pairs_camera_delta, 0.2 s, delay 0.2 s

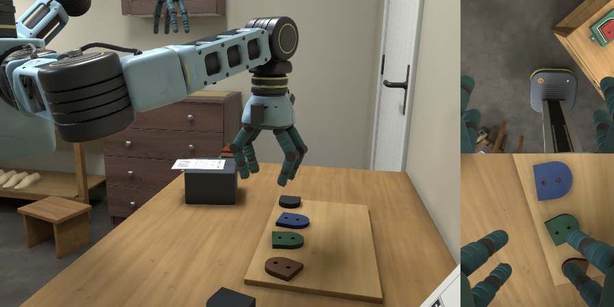R 65 31 705, 0 96 26, 86 13 -50, 52, tips 19 -34 131, 19 34 131, -19 35 131, -19 -34 131. L -179 -375 1235, 0 97 25, 57 21 -79, 112, tips 19 66 131, 19 -66 131, -19 -66 131, -19 66 131. Base. Camera 335, 0 -97 -25

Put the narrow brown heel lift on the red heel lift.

R: position x=+15 y=+58 z=-105 rotation rx=-0.5 ry=+4.2 rz=+1.3 grip=+1 thumb thumb_x=+0 thumb_y=+0 thumb_z=+0 index index_x=+0 index_y=+1 index_z=+0 middle middle_x=+0 middle_y=+0 middle_z=+0 | L: position x=+0 y=+0 z=+0 | base forward=+0 left=+0 turn_left=+0.0
